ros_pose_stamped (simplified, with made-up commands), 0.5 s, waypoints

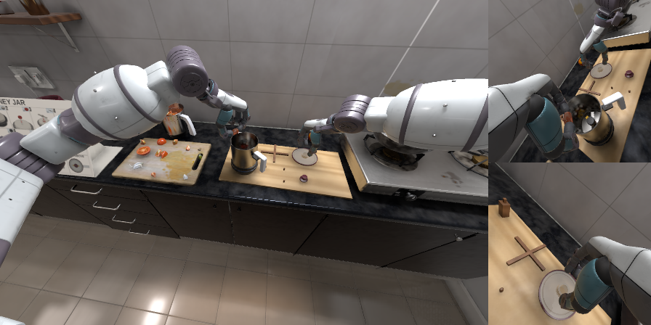R 784 -164 75, -1 0 -100, 94 35 0, 46, tips 21 25 153, 34 91 154, 9 91 155. L 678 130 192, 0 0 -100, -81 58 0, 10, tips 24 -36 133, 26 -77 135, 9 -55 84. Base. Head 10 47. Camera 213 14 546, 67 12 -73, 17 -99 0
right_pose: {position: {x: 0.7841, y: -0.1639, z: 0.0751}, orientation: {x: -0.571, y: -0.821, z: 0.001, w: 0.003}}
right_gripper: {position: 0.0458}
right_thumb: {thumb_x: 0.0211, thumb_y: 0.0250, thumb_z: 0.1534}
right_index: {index_x: 0.0338, index_y: 0.0912, index_z: 0.1544}
right_middle: {middle_x: 0.0088, middle_y: 0.0913, middle_z: 0.1545}
left_pose: {position: {x: 0.6783, y: 0.1295, z: 0.1921}, orientation: {x: -0.458, y: 0.889, z: 0.001, w: 0.001}}
left_gripper: {position: 0.0096}
left_thumb: {thumb_x: 0.0244, thumb_y: -0.0356, thumb_z: 0.1333}
left_index: {index_x: 0.0264, index_y: -0.0766, index_z: 0.1348}
left_middle: {middle_x: 0.0089, middle_y: -0.0546, middle_z: 0.0836}
base: {forward: 0.0000, left: 0.0000, turn_left: 0.000}
head: {pan: 0.173, tilt: 0.818}

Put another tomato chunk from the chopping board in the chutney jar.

right_pose: {position: {x: 0.7838, y: -0.1638, z: 0.0752}, orientation: {x: -0.571, y: -0.821, z: 0.000, w: 0.003}}
right_gripper: {position: 0.0465}
right_thumb: {thumb_x: 0.0212, thumb_y: 0.0248, thumb_z: 0.1534}
right_index: {index_x: 0.0338, index_y: 0.0912, index_z: 0.1543}
left_pose: {position: {x: 0.6788, y: 0.1008, z: 0.1631}, orientation: {x: -0.457, y: 0.889, z: -0.001, w: 0.002}}
left_gripper: {position: 0.0068}
left_thumb: {thumb_x: 0.0243, thumb_y: -0.0370, thumb_z: 0.1324}
left_index: {index_x: 0.0263, index_y: -0.0744, index_z: 0.1340}
left_middle: {middle_x: 0.0089, middle_y: -0.0539, middle_z: 0.0838}
base: {forward: 0.0000, left: -0.0002, turn_left: 0.000}
